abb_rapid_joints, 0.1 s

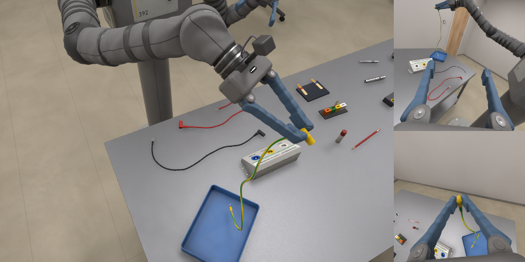R joints 97 15 -68 55 80 -61 -145, 859 -47 495, 83 36 -44, 40 -92 0, 11. L joints -15 21 62 139 -93 110 -63, 292 310 321, 55 -83 -9, -82 -55 17, 124. Camera 1037 -373 915, -51 31 -80, 50 87 2
T_ROB_R: MoveAbsJ [97.5,14.8,-67.9,54.5,79.7,-60.8,-145.0], vmax, fine, tool0;
T_ROB_R: g_MoveTo 11.2;
T_ROB_L: MoveAbsJ [-15.0,21.2,61.8,138.5,-92.9,109.7,-62.5], vmax, fine, tool0;
T_ROB_L: g_MoveTo 124.0;

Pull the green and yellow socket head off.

T_ROB_R: MoveAbsJ [92.4,18.7,-67.6,59.5,80.8,-56.3,-150.4], vmax, fine, tool0;
T_ROB_R: g_MoveTo 0.0;
